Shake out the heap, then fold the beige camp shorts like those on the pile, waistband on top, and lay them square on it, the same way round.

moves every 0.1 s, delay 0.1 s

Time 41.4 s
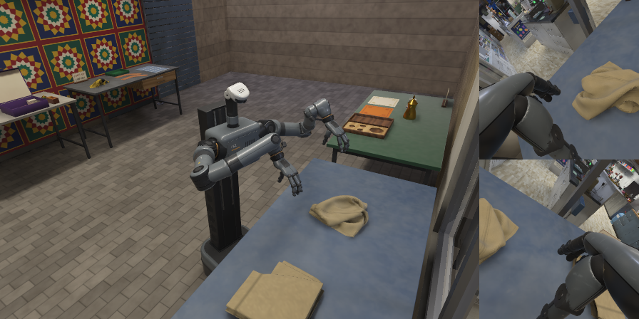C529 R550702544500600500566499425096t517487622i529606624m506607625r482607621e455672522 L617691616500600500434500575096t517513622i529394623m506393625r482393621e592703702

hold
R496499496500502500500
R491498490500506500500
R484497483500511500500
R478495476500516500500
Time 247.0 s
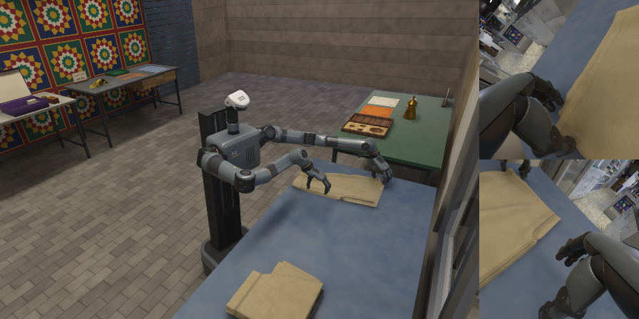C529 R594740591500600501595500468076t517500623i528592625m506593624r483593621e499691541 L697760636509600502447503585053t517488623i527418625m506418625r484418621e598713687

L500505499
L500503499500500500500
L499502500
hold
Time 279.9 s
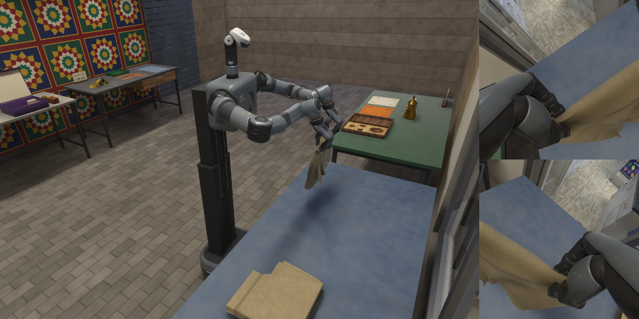C529 R592679591479596517586526455004t516530624i524549625m506552624r487549622e513624529 L612679631476597507414476545003t516470624i524450625m506450625r487451621e574646724

R474505488502499505500 L473505488503499505500
R475505488502499505500e480496487 L474504488502500505500
R475505488503499505500e480495488 L474505488502500505500
R475505488503499505500 L473505489502499505500
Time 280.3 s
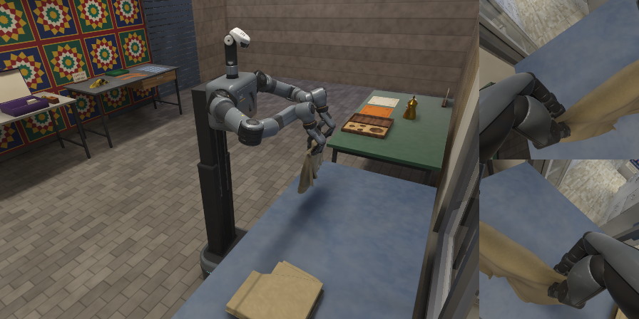C529 R580681586473594519584533458004t516530624i524549625m506552624r487549622e504623524 L600681627470595510416468543003t516470624i524450625m506450625r487451621e576649719

R474505488502499505500 L473505489502499505500
R475504488502499505500 L474504488502500505500
R476504489502499505500 L475504488503500505500e504504487
R480504491502499504500 L479504491
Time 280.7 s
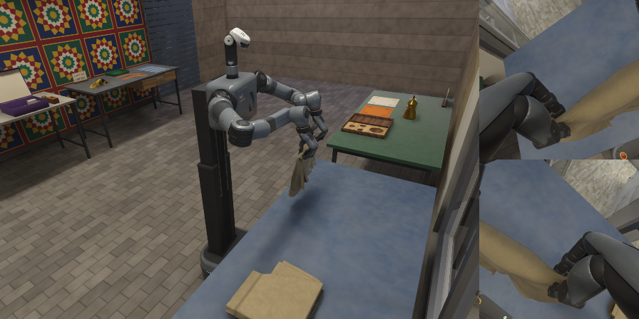C529 R570683582467592522583539460004t516530624i524549625m506552624r487549622e497622520 L590683623464592513417462541003t516470624i524450625m506450625r487451621e576652715

R486503493 L485503494501500502500
R492501497501500502500 L492501497
L498499499500500501500
hold
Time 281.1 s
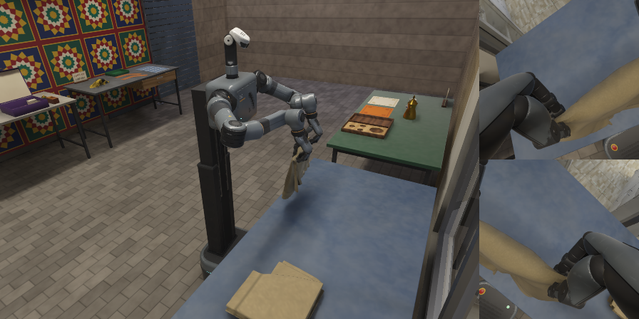C529 R563684579463590524581543461004t516530624i524549625m506552624r487549622e491621518 L583684620461591515418458540003t516470624i524450625m506450625r487451621e577653712

hold
L500500500
hold
hold
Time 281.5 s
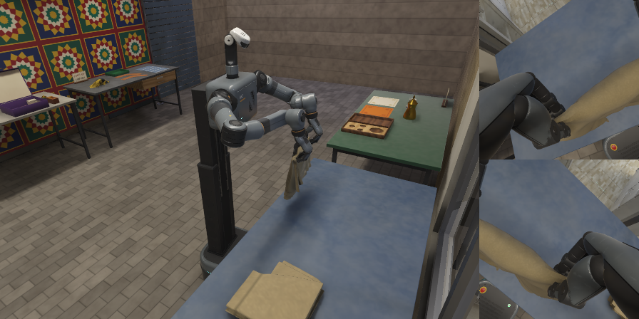C529 R564684579463590524581544461004t516530624i524549625m506552624r487549622e491621518 L583684620461591515419458540003t516470624i524450625m506450625r487451621e577653712

hold
hold
hold
hold
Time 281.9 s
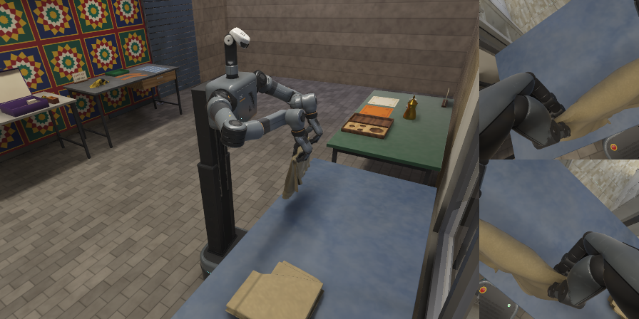C529 R563684579463590524581544461004t516530624i524549625m506552624r487549622e491621518 L583684620461591515419458540003t516470624i524450625m506450625r487451621e577653712

hold
hold
hold
hold
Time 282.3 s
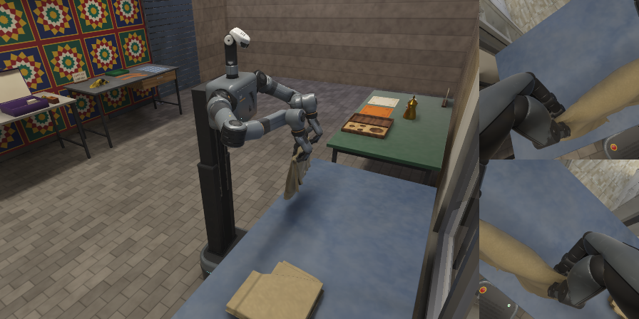C529 R563684579463590524581544461004t516530624i524549625m506552624r487549622e491621518 L583684620461591515419458540003t516470624i524450625m506450625r487451621e577653712

hold
B500500496
B500500489
B500500481
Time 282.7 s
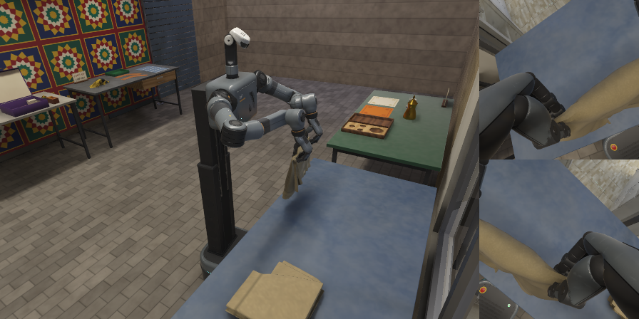C529 R563684579463590524581544461004t516530624i524549625m506552624r487549622e491621518 L583684620461591515419458540003t516470624i524450625m506450625r487451621e577653712

B500500474
R499500498 B500500468
L499499499 B500500462
R499499499 B500500456
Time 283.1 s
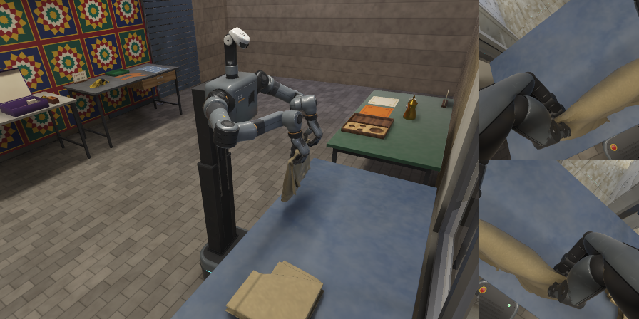C529 R558684573465590527578544456004t516530624i524549625m506552624r487549622e481621518 L581684612462591518422458546003t516470624i524450625m506450625r487451621e581653704

B500500451
B500500446
Rt506539483 B500500441
L499500499 B500500436
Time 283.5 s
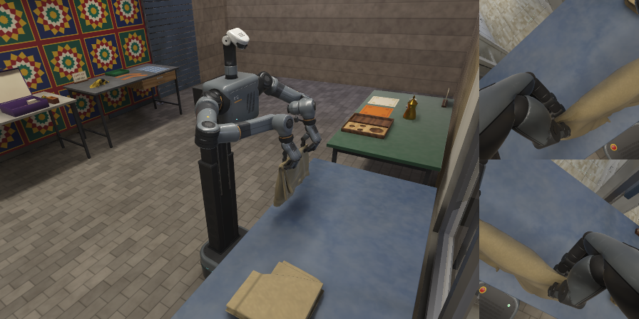C529 R545684560470590532570544443004t515530624i524549625m506552624r487549622e457621519 L574684595465591524430458558003t516470624i524450625m506450625r487451621e590653683

B500500432
R499500500 B500500427
B500500424
B500500420
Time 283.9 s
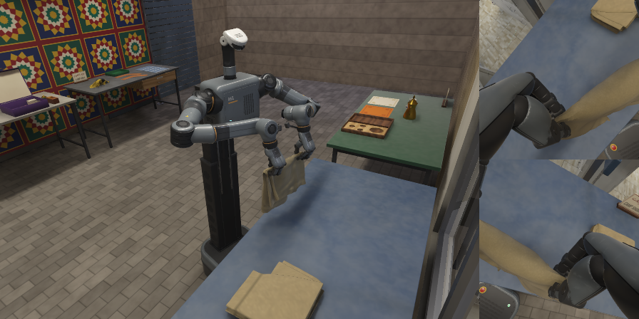C529 R528684549476590537558544432004t515530624i524549625m506552624r487549622e437621523 L563684578470591530442458570003t517470624i524450625m506450625r487451621e594653665

R499499500 Lm500512493 B500500418
B500500415
B500500414
B500500413
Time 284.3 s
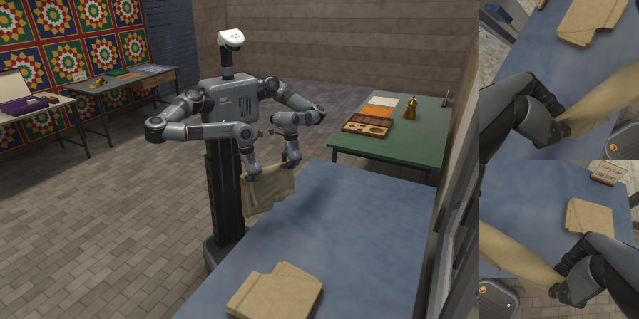C529 R500684539487590542538544419004t514530624i524549625m506552624r487550622e401621541 L541684557479591537463458583003t517469624i524450625m506450625r487451621e594653628

B500500413
B500500414
L500499501 B500500414
B500500416
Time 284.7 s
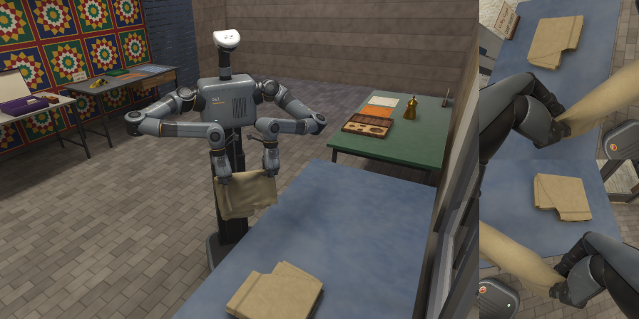C529 R471684536498590544516544412004t513530624i524549624m506552624r487550622e377621563 L515684543489591541485458589003t517469624i524450625m506450625r487452621e585653598

B500500417
Rt508539483 B500500419
B500500422
B500500426
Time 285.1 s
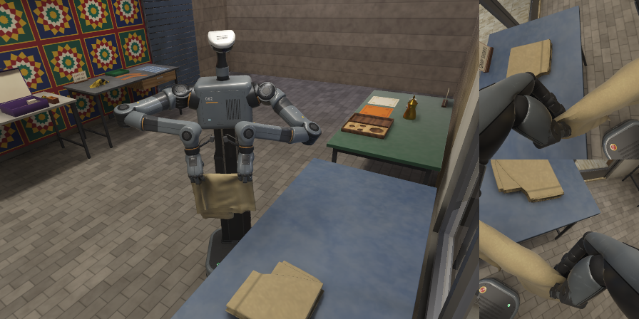C529 R447684540508590544496544410004t512530624i524549624m506552624r487550622e363621583 L492684537498591542505458591003t518469624i524450625m506450625r487452621e574653579

B500500430
B500500434
B500500439
B500500445
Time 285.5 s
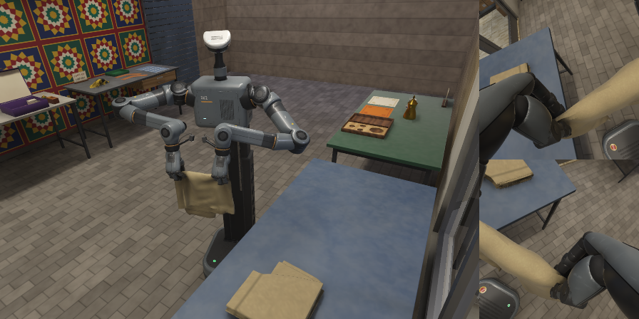C529 R423684549518590541475544414004t512530623i524549624m506553625r487550622e350621614 L466684537508591541526458587003t518469624i524450625m506450625r487452621e554653556

B500500450
R501499500m500488494 B500500455
Rt510539483 B500500461
L502500500 B500500467
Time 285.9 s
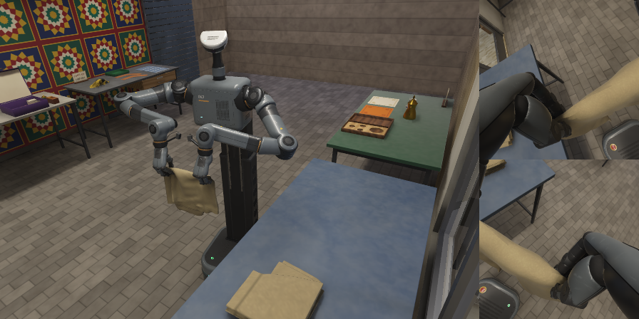C529 R411684557523590538464544418004t511530623i524549624m506553625r487550622e347621628 L452684539513591540537458583003t518469624i524450625m506450625r487452621e543653548

B500500474
R501499500 B500500481
R501500500500500501500 B500500488
R501500500 L502499499 B500500494
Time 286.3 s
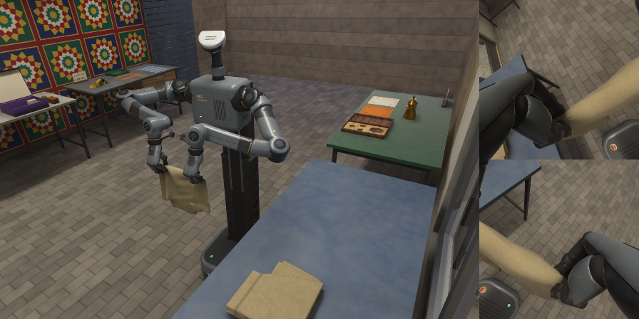C529 R403684563526590536457544421004t511530623i524549624m506553625r487550622e346621639 L442684541517591539544458579003t518469624i524450625m506450625r487452621e534653543

R501499500 B502500498
B507500500
B515500501
B522500501
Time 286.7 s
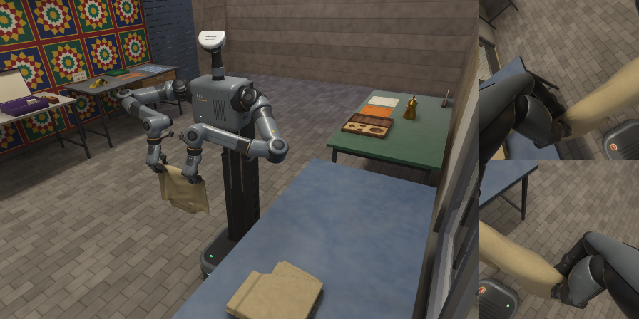C529 R402684562525590535456543421004t511530623i524549624m506553625r487550622e345621637 L441684540517591538545458579003t518469624i524450625m506450625r487452621e533653540

B529500500
B534500500
B540500500
B546500500
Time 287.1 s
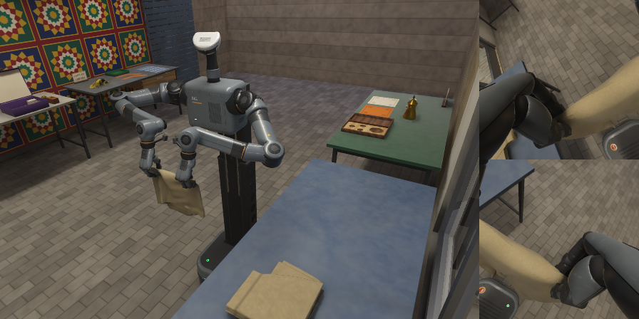C529 R396684552526590536456543421004t511530623i524549624m506553625r487550622e340621628 L436684530517591538545458579003t518469624i524450625m506450625r487452621e528653531

B551500500
B556500500
B560500500
B563500500
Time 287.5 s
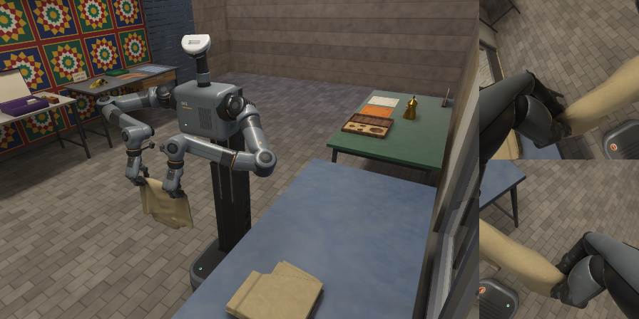C529 R386684534525590535456543421004t511530623i524549624m506553625r487550622e329621609 L425684512517591538545458579003t518469624i524450625m506450625r487452621e517653512

B565500500
B568500500
B569500500
B569500499
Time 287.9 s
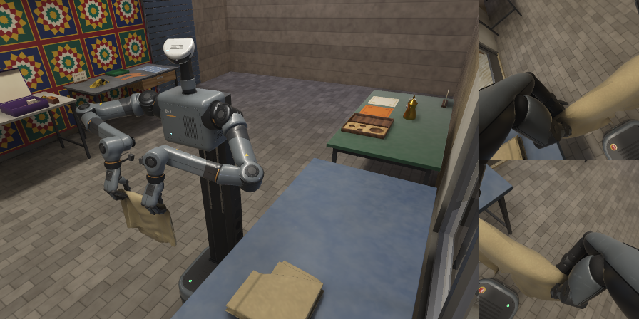C529 R372684509526590536456544421004t511530623i524549624m506553625r487550622e315621585 L411684487517591539545458579003t518469624i524450625m506450625r487452621e503653488

B569500499
B569500500
B567500500
B565500500
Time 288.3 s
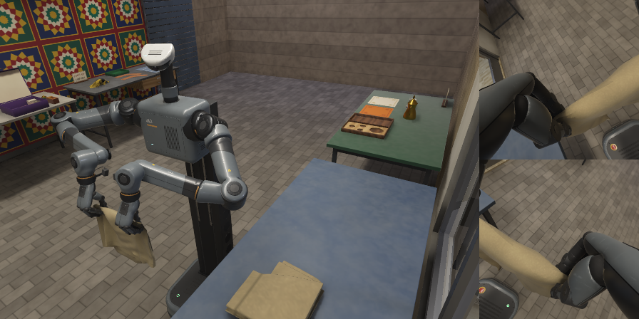C529 R355684480526590536456544421004t511530623i524549624m506553625r487550622e297621553 L394684458517591539545458579003t518469624i524450625m506450625r487452621e485653456

B561500500
B558500500
B553500500
B549500500
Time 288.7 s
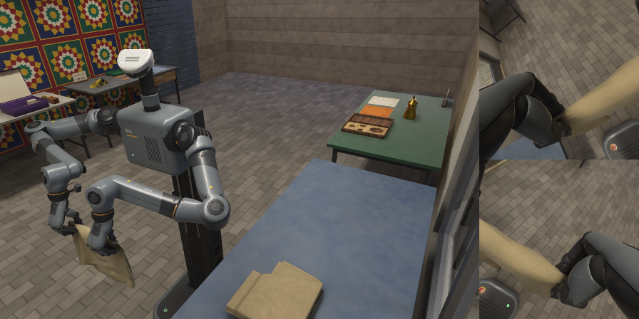C529 R342685457526590536456544421004t511530623i524549624m506553625r487550622e285621531 L381684435517591539545458579003t518469624i524450625m506450625r487452621e472653434

R501499502 B544500500
L501499502 B538500500
B532500500
B525500500
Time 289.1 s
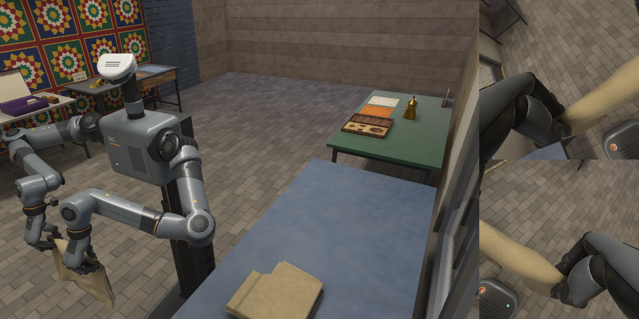C529 R334685443526590536456544421004t511530623i524549624m506553625r487550622e278621519 L373684421517591539545458579003t518469624i524450625m506450625r487452621e466653422

B519500500
B512500500
hold
B501500503
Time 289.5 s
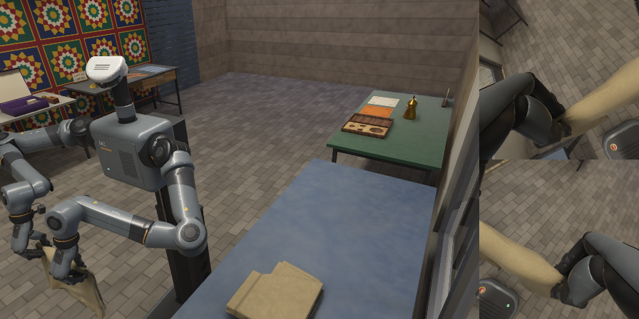C529 R330685435526590536456544421004t511530623i524549624m506553625r487550622e273621511 L369684413517591539545458579003t518469624i524450625m506450625r487452621e461653414

B500500509
B500500517
B500500526
R501500498 L501500498 B500500533
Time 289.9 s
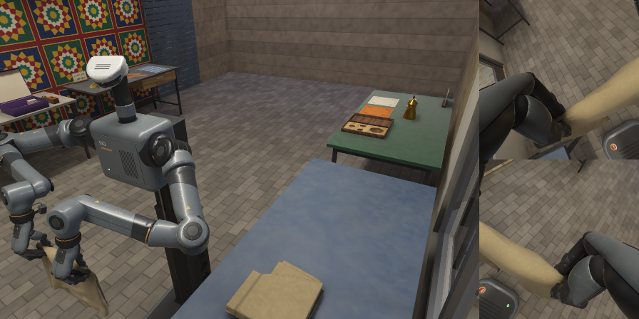C529 R332684433525590536459543420004t511530623i524549624m506553625r487550622e274621506 L372684413516591539542458580003t518469624i524450625m506450625r487452621e466653417

B500500540
L502499500 B500500545
B500500551
B500500557
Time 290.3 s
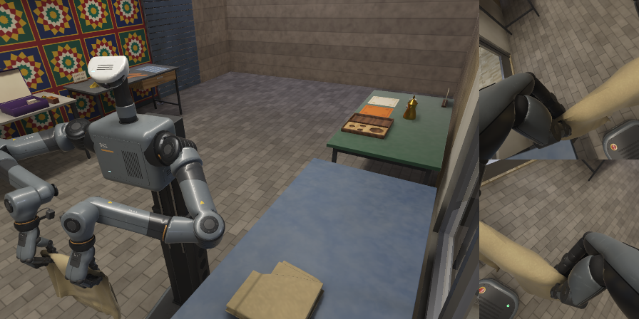C529 R344685425520590539469544416004t511530623i524549624m506553625r487550622e277621489 L386684409511591541532458585003t518469624i524450625m506450625r487452621e479653426

R501499500 L501500500 B500500562
B500500567
B500500572
L501499501500499500500 B500500576
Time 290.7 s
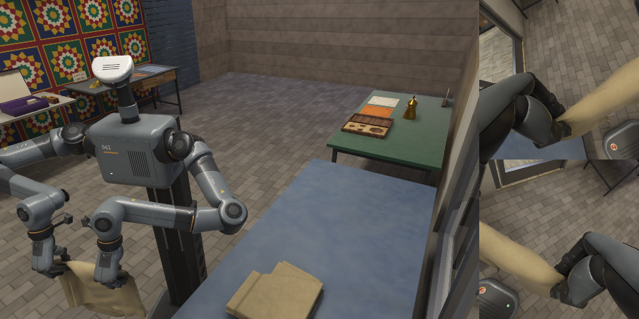C529 R360684416513590542483544412004t512530624i524549624m506553625r487550622e282621471 L404684408504591542518458589003t518469624i524450625m506450625r487452621e491653438

L501499501 B500500578
B500500581
B500500584
B500500586
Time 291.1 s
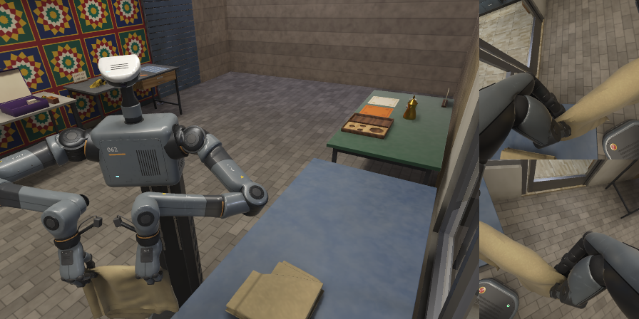C529 R385684409503590544504544410004t512530624i524549624m506553625r487550622e297621445 L430684411494591542496458591003t517469624i524450625m506449625r487452621e508653460

B500500586
B500500586
R500499501 B500500586
B500500585
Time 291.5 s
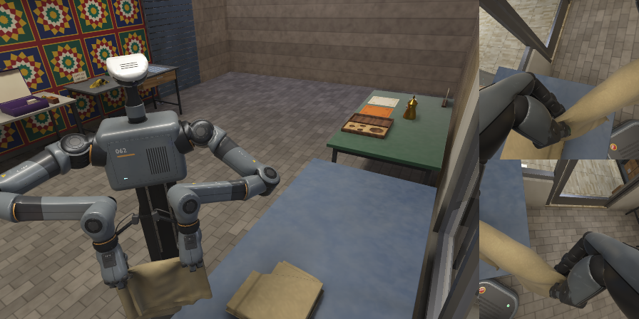C529 R417684409491590543529544415004t513530624i524549624m506553625r487550622e326621415 L459684423483591539471458586003t517469624i524450625m506449625r487451621e521653496

B500500582
B500500580
B500500576
B500500573
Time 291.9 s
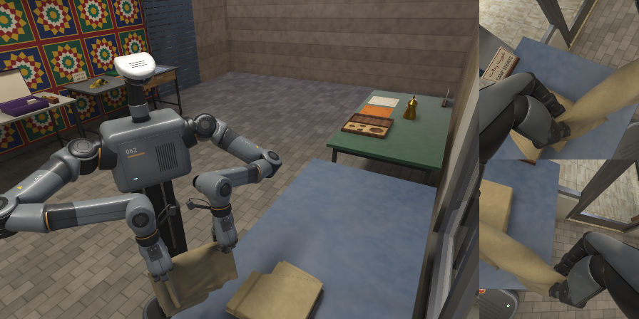C529 R440684414482590540546544423004t514530624i524549624m506553625r487550622e346621403 L478684437475591534453458578003t516469624i524450625m506449625r487451622e523653518

B500500569
B500500563
B500500558
B500500552
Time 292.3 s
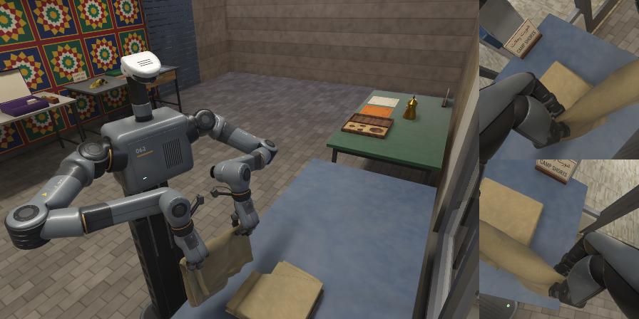C529 R461684424474590535561544434004t514530624i524549625m506553625r487550622e371621393 L494684455468591528438458566003t516469624i524450625m506449625r487451622e521653543

B500500546
R499500499 B500500539
L499499499 B500500532
B500500525
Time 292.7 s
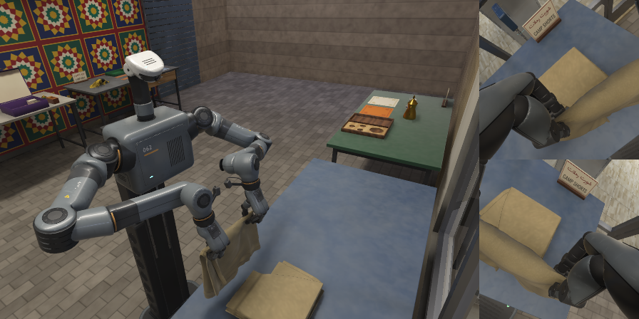C529 R474684433469590531570544444004t515530624i524549625m506553625r487550622e389621390 L502684468465591523429458557003t515469624i524450625m506449625r487451622e516653559

R498499499 B500500518
B500500512
L499500499500501500500
hold
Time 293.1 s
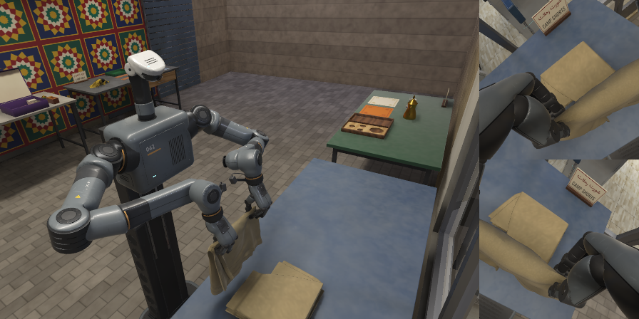C529 R478684437467590529573544448004t515530624i524549625m506553625r487550622e396621389 L504684474463591521426458552003t515469624i524450625m506449625r487451622e513653566

hold
hold
hold
hold
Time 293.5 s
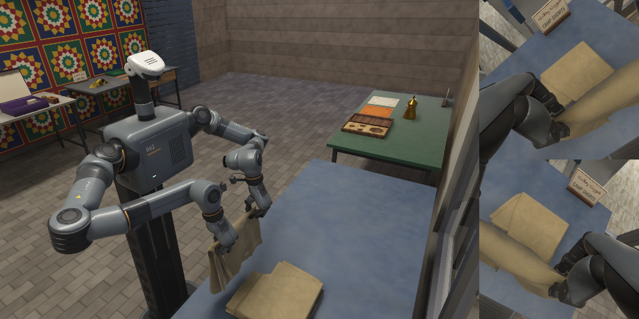C529 R478684437467590529573544448004t515530624i524549625m506553625r487550622e397621389 L504684474464591521426458553003t515469624i524450625m506449625r487451622e513653566

hold
hold
hold
hold
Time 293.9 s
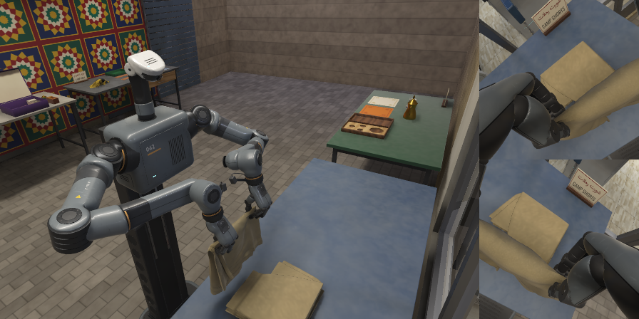C529 R478684437467590529573544448004t515530624i524549625m506553625r487550622e397621389 L504684474464591521426458553003t515469624i524450625m506449625r487451622e513653566

hold
R500500501 L500500501
R501502503 L500502503
R501505505 L500505506
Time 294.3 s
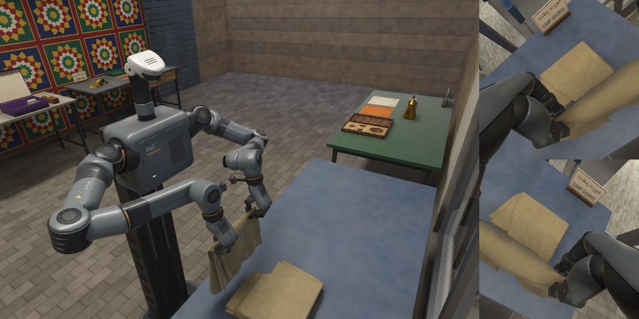C529 R478684438467590529573544448004t515530624i524549625m506553625r487550622e397621389 L504684474464591521426458553003t515469624i524450625m506449625r487451622e513653566

R502509508501499501500 L501508510500499501500
R504511510 L501511512501498501500
R504513510501498501500 L502512512501498501500
R503513509 L502513510501499501500
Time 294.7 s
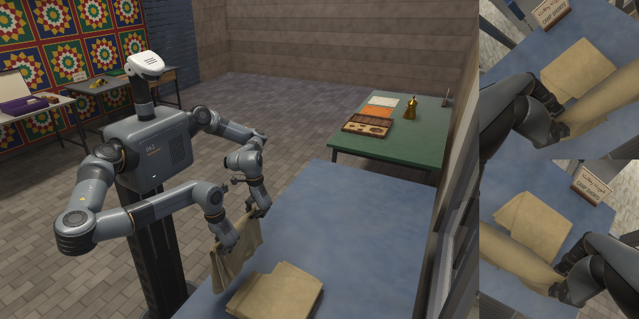C529 R480689441466589530574545449004t515530624i524549625m506553625r487550622e401625390 L505688478462590521426457551003t515469624i524450625m506449625r487451622e511654571

R503513507500499501500 L501513507501499501500
R502514505500499501500 L501514506501498501500
R501514503501499501500 L501514504500498501500
R501514502501499501500 L500515503500499502500
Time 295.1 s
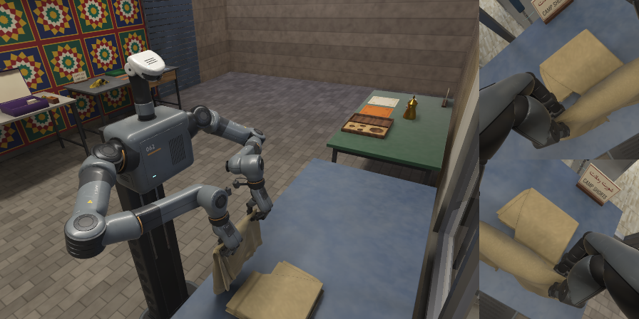C529 R481695444464588530574546451004t515530624i524549625m506553625r487550622e403628392 L506694481460589521425455549003t515469624i524450625m506449625r487451622e509655575

R501515500501499501500 L500515501
R501515499 L501515499501500501500
R502515498501500501500 L502515499
R502514498 L502514499
